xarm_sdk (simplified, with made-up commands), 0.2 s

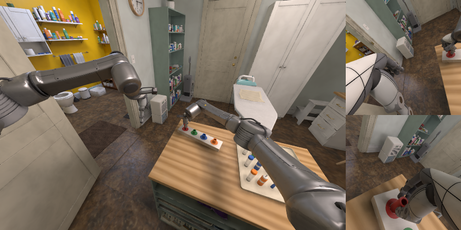R 842 -169 73, 1 0 -100, 100 -7 1, 18, tips 16 33 134, 25 67 135, 7 67 135, -11 46 60. L 639 93 337, 0 0 -100, -100 0 0, 104, tips 9 10 133, 25 -112 135, 6 -113 135, -11 -113 131. Base. Camera 146 -8 662, 82 -7 -57, -8 -100 0
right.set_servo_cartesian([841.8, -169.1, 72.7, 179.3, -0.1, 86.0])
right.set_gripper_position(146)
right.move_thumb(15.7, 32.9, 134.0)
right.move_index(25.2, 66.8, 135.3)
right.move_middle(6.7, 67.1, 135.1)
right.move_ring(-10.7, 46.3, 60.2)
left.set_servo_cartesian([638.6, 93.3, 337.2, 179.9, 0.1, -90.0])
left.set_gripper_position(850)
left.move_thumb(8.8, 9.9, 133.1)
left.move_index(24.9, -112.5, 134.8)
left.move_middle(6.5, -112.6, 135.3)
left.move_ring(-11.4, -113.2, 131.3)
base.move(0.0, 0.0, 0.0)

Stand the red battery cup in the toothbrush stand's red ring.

right.set_servo_cartesian([841.6, -168.9, 68.3, 179.3, 0.0, 86.0])
right.set_gripper_position(22)
right.move_thumb(13.7, 46.1, 130.1)
right.move_index(23.9, 59.9, 133.3)
right.move_middle(6.4, 61.2, 132.5)
right.move_ring(-10.7, 46.0, 60.2)
left.set_servo_cartesian([638.7, 93.3, 337.2, 179.9, 0.0, -90.0])
base.move(0.1, -0.1, 0.0)
